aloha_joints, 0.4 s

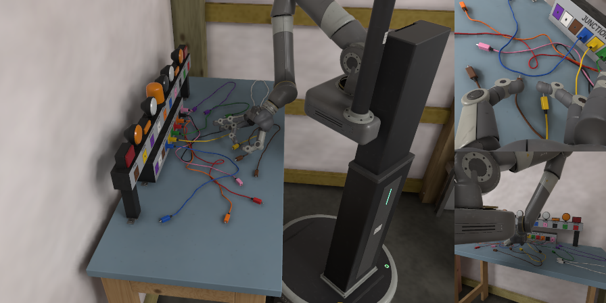R joints -1 55 22 145 -32 -53 59, 305 331 898, 6 78 -63, 98 6 17, 21, tips 0 -23 158, 30 125 157, 0 21 160, -30 125 157. Torso joints 860. Base. Camera -620 1119 1778, 63 -50 -60, -62 -78 0
[-0.024, 0.952, 0.381, 2.534, -0.565, -0.920, 1.031, 0.14, 0.000, -0.023, 0.158, 0.030, 0.125, 0.157, 0.000, 0.021, 0.160, -0.030, 0.125, 0.157, 0.860, 0.000, 0.000, 0.000]

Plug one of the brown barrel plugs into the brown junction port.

[0.004, 0.960, 0.343, 2.541, -0.712, -0.884, 1.038, 0.14, 0.000, -0.023, 0.158, 0.030, 0.125, 0.157, 0.000, 0.021, 0.160, -0.030, 0.126, 0.157, 0.860, 0.000, 0.000, -0.001]
